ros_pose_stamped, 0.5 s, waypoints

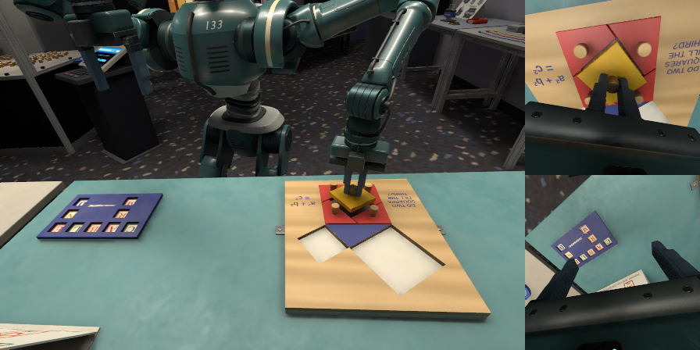R 415 30 316, 0 0 -100, 0 100 0, 110. L 251 462 52, 0 0 -100, 0 100 0, 16. Base. Camera 768 501 449, -72 -38 -57, -42 91 -8
right_pose: {position: {x: 0.4154, y: 0.0300, z: 0.3162}, orientation: {x: 0.000, y: -1.000, z: 0.000, w: 0.000}}
right_gripper: {position: 0.1100}
left_pose: {position: {x: 0.2512, y: 0.4616, z: 0.0521}, orientation: {x: -0.002, y: 1.000, z: -0.001, w: 0.001}}
left_gripper: {position: 0.0163}
base: {forward: 0.0000, left: 0.0000, turn_left: 0.000}

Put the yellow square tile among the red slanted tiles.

right_pose: {position: {x: 0.4155, y: 0.0299, z: 0.3163}, orientation: {x: 0.000, y: -1.000, z: 0.000, w: 0.000}}
left_pose: {position: {x: 0.2512, y: 0.4626, z: 0.0401}, orientation: {x: -0.004, y: 1.000, z: 0.000, w: 0.001}}
left_gripper: {position: 0.0092}
